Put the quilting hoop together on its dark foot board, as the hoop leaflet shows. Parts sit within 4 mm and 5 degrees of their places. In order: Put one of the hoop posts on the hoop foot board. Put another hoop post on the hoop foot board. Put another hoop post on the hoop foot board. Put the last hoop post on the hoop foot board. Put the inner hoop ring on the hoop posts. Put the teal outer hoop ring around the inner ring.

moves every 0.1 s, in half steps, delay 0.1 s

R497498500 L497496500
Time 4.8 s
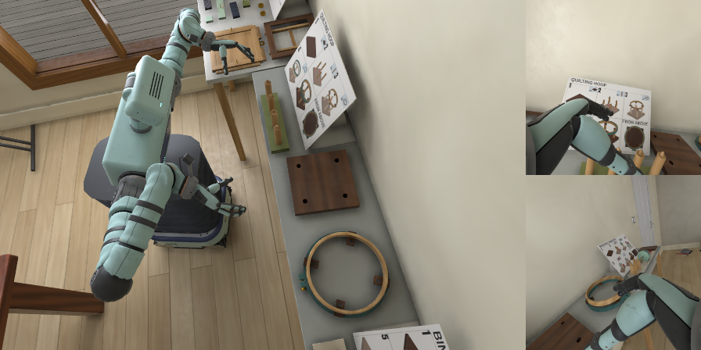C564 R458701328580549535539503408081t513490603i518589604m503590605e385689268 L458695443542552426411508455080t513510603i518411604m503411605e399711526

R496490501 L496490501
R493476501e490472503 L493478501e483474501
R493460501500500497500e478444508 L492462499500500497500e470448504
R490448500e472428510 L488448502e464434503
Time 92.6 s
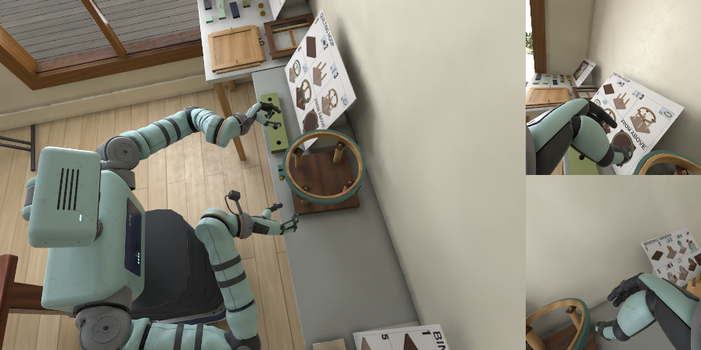C564 R494698313553553566578500438035t513516605i518563605m504563605e464705233 L489698389585553499499499400021t513485604i513437605m505464562e413720409

done
